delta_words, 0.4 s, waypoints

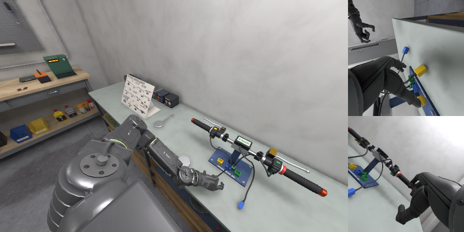R 385 532 15, 30 77 56, 37 -64 67, 31, tips 12 9 91, 13 69 91, 5 36 62, -8 34 55, -18 32 50. L 197 626 250, 56 58 60, -73 0 68, 81, tips 12 9 104, 19 -88 105, 4 -83 106, -8 -34 55, -18 -33 50. Base. Head 43 40. Camera 691, 0 64 77, 100 0 0

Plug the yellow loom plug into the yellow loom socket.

R right 0 tipaway 0 close 1t500500500i500500500m500500500l500500500 L right 2 down 4 near 1 tipnear 3 ccw 3 close 3t500496501i501506501m501502499l500500500 B500500500
